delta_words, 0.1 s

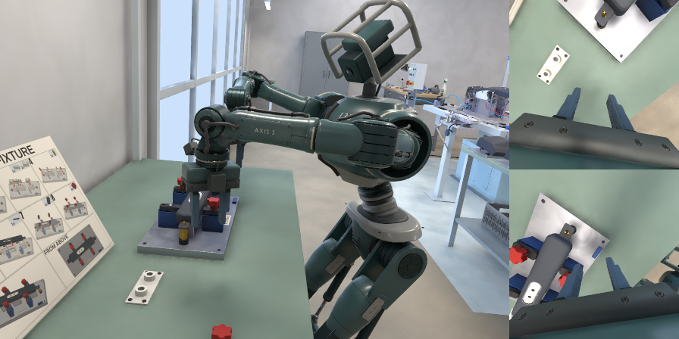R -46 342 1227, 0 100 0, 72 0 69, 43. L -73 341 787, -1 100 2, 91 0 42, 48. Base. Camera 482, 2 28 96, 100 -7 0

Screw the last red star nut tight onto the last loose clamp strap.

R right 0 tipaway 0 L right 5 down 4 near 19 ccw 19 B500500500
